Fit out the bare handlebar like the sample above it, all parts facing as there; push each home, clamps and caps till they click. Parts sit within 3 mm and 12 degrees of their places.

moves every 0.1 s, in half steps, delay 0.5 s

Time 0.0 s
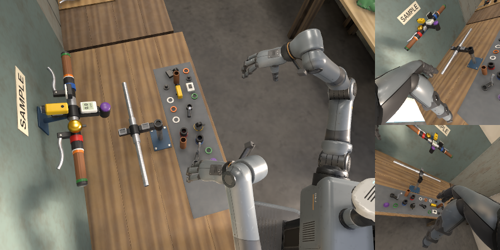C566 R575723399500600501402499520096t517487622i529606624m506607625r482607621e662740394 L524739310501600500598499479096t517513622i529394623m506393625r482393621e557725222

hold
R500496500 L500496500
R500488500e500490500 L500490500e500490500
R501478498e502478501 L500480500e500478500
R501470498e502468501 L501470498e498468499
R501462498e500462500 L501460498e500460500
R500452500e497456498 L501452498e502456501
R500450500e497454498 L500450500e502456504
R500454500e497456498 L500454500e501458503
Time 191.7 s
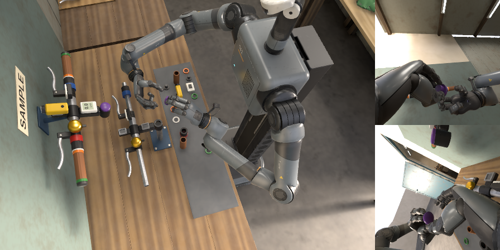C566 R477753394589485456460524411048t517514624i526579625m506579625r487540567e513755494 L492750386411516543524596516017t517470623i525438624m506434625r486457557e597764302

R515492495506502510500
R522490490506502510500
R526490487506502510500
R528492486504502509500 Lt503477492
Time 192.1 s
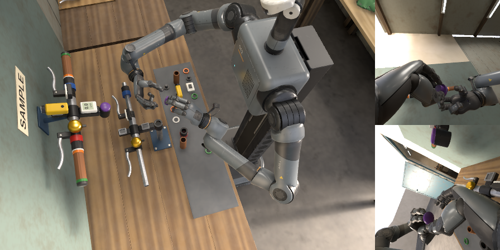C566 R477753394589485456460524411048t517514624i526579625m506579625r487540567e513755494 L492750386411516543524596516017t517470623i525438624m506434625r486457557e597764302

R526496487
R520498489
R513500494
R506500497
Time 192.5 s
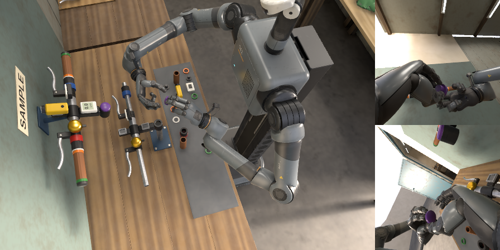C566 R480751392589493455458524413048t517514624i526579625m506579625r487540567e514754496 L492750386411516543524596516017t517470623i525438624m506434625r486457557e597764302

hold
hold
Rt500503500i500497500m500497500
Rt500505500i499494500m500494500
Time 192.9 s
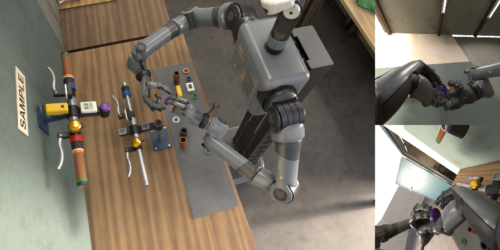C566 R485751389589496454456524413048t517514624i526579625m506579625r487540567e515753498 L492750386411516543524596516017t517470623i525438624m506434625r486457557e597764302

hold
Rt500504500i499494500m500494500
Rt500504500i499494500m500494500
Rt500504500i499494500m500494500
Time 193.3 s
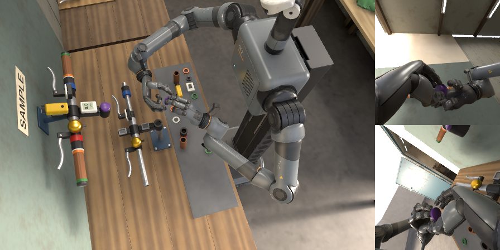C566 R486751389589496454456524413048t517514624i526579625m506579625r487540567e515753498 L492750386411516543524596516017t517470623i525438624m506434625r486457557e597764302

Rt500504500i499493500m500494500
Rt500504500i500499499m500500499
Ri500496499m500498499
Rt500508498i500494498m500495498r500500498
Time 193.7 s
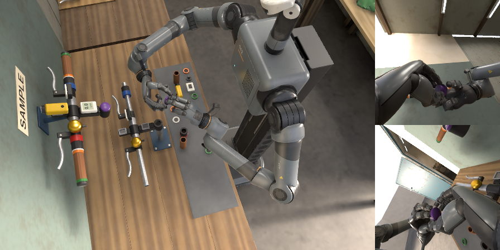C566 R486751389589496454456524413036t517519624i526572625m506572625r487540567e515753498 L492750386411516543524596516017t517470623i525438624m506434625r486457557e597764302

Rt501512497i499491498m500492498r500500497 Lt502477492
Rt501512497 Lt502477492i499514495m500508497
Rt501513497i499491498m500492498r500500497
Rr500500497
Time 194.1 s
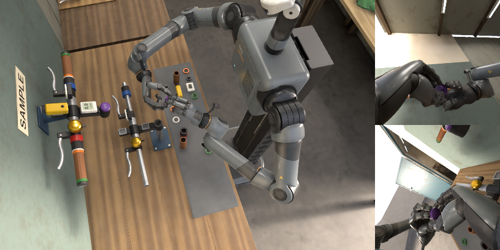C566 R486751389589496454456524413031t517522624i526569625m506570625r487540567e515753498 L492750386411516543524596516017t517470623i525438624m506434625r486457557e597764302

hold
Rr500500497
hold
Lt502482494i499511496m500506498
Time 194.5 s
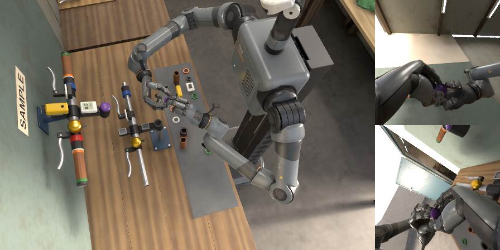C566 R486751389589496454456524413029t517523623i525568625m506569625r487540564e515753498 L492750386411516543524596516015t517469623i525438624m506438623r486457557e597764302

Rr500501497 Lt500494498i500504499m500502499
Lt500501500i500499500m500499500
Lt500501500i500499500
Lt500501500i500498500m500498500
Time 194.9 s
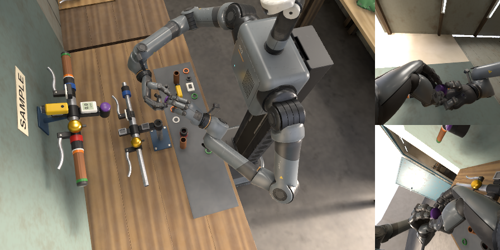C566 R486751389589496454456524413029t517523623i525568625m506568625r487540561e515753498 L492750386411516543524596516015t517469623i525438624m506438623r486457557e597764302

Rr500501499 Lt500502500i500498500m500497500
Lt500505500i501494500m500493500r500501501
Lt500509500i501491500m500490501r500501505
Lt500508500r500503507
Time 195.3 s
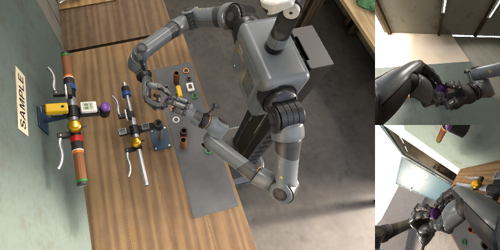C566 R486751389589496454456524413029t517523623i525568625m506568625r487541557e515753498 L492750386411516543524596516018t517471623i525437625m506438623r486457557e597764302

Lt500505500r500502507
Lt500501500r500501505
Lr500500503
hold
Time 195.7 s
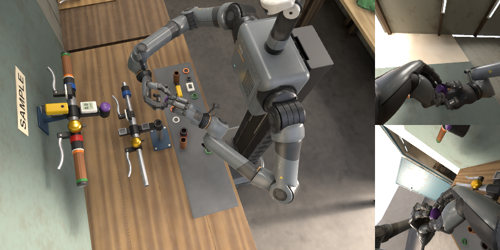C566 R486751389589496454456524413029t517523623i525567625m506568625r486542556e515753498 L492750386411516543524596516025t517475623i525433624m506433623r486457557e597764302

Lr500500501
R500498500501500503500
R494498494501498507500 L505498498
R485498489500496512500 L513498494
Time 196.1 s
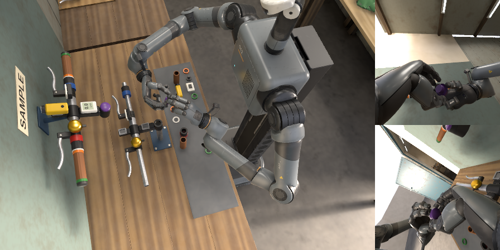C566 R486751389589496454456524413029t517523623i525567625m506568625r486542556e515753498 L492750386411516543524596516038t517481623i526426625m506426624r487460565e597764302

R473498482502494522500 L520500481499500497500
R464500478504492534500e457478466 L525504468496498491500t500503500i500497500m500497500
R462504474503488543500e455474463 L527516456493498480500t500506500i501494500m500494500
R464508475503486548500e457476457 L525532448489498471500
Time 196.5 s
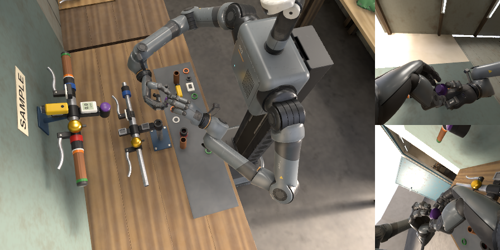C566 R486751389589498454456524413029t517522623i525567625m506568625r486542556e515753498 L492750386411516543524596516038t517480623i526426625m506426624r487460566e597764302

R469514478502484549500e464478461 L520550449485498462500
R476518482502484549500 L515564458484496456500
R482524487502482549500 L510572474485496454500
R485524489500482548500 L510576487485498457500
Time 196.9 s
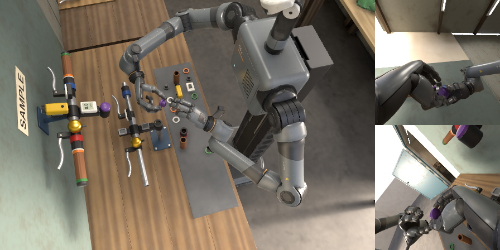C566 R479751385590517459457516411029t517522623i525567625m506568625r486542556e509751493 L497751381412521542529595514040t517481623i526425625m506425624r487460566e602759298

R488528493501480547500 L510574499487498463500
R491530495503480548500 L508570507487498467500e493518508
R496530495503478548500 L505570512485498466500e466514495
R499532497503476548500 L504572514481498464500e450514490
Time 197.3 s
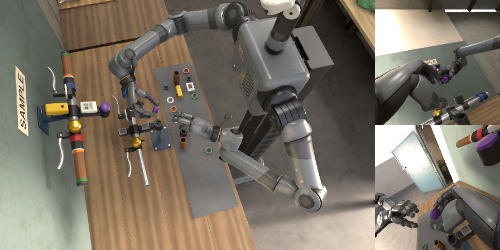C566 R472756381582550471465502406029t517522623i525567625m506568625r486542556e501746484 L501764371422551537557582505049t517486623i527421625m506420624r487460566e612746292

R503534499501476547500 L504576521479500460500e435522493
R508536502501476547500 L503580527478500458500e423534502
R516538504503474548500 L503582536477498455500e414548518
R524540507504474546500 L502582545476500454500
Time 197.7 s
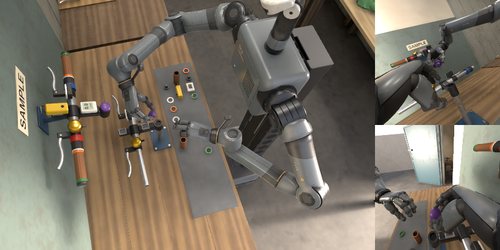C566 R469763380562577483481494402029t517522623i525567625m506568625r486542556e498743480 L504781371440574530577563498049t517486623i527421624m506420624r487460566e615748295

R530540508502476540500 L500574548478502458500
R532538509504480534500 L498560547482500462500
R527528506502486524500 L497540537487500474500
R519518504501490514500 L498522524493500484500
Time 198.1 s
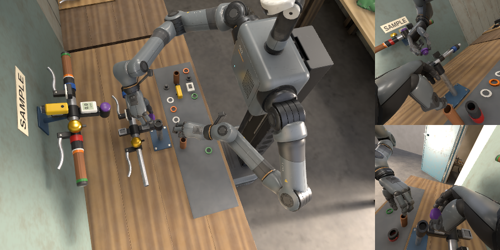C566 R469772380532595494503492400029t517522623i525567625m506568625r486542556e497743481 L505799375466592517593536491049t517486623i527421624m506420624r487460566e602753294

R509508500501494507500 L499510511
R503502499 L501504503
L501502498500500500500
hold
